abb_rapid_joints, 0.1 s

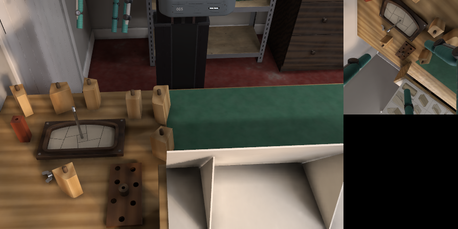R joints 52 -24 -12 125 5 39 -125, 504 -253 1188, 56 -13 -82, -80 17 -58, 128. Torso joints 822. Base. Camera 1334 -105 1718, -69 3 -73, 5 100 -1
MoveAbsJ [51.6,-24.4,-12.1,124.9,4.9,39.2,-125.2], vmax, fine, tool0;
g_MoveTo 128.0;
Set_torso [822.3];
Set_base [0.0,0.0,0.0];

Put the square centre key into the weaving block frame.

MoveAbsJ [51.7,-24.5,-12.3,125.0,5.0,39.3,-125.3], vmax, fine, tool0;
Set_base [0.6,-61.5,0.0];
